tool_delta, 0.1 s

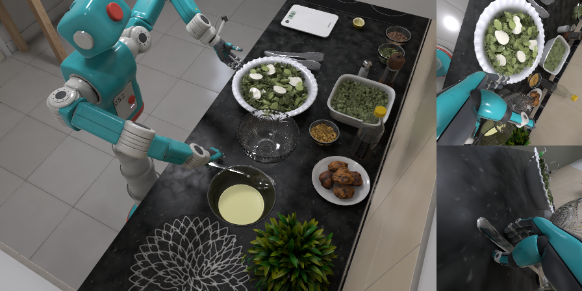R -61 1016 645, 13 99 -5, 57 -3 82, 31, tips 10 10 82, 14 51 82, 3 51 83, -8 51 80, -19 52 73. L 39 776 892, 84 7 -54, -8 -97 -25, 63, tips 10 8 81, 14 -69 82, 3 -70 83, -8 -70 80, -19 -69 68. Camera 1936, -4 82 58, 100 4 0

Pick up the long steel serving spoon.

R500500500500500500494t500505500i499497501m500495500r500495500l501497500
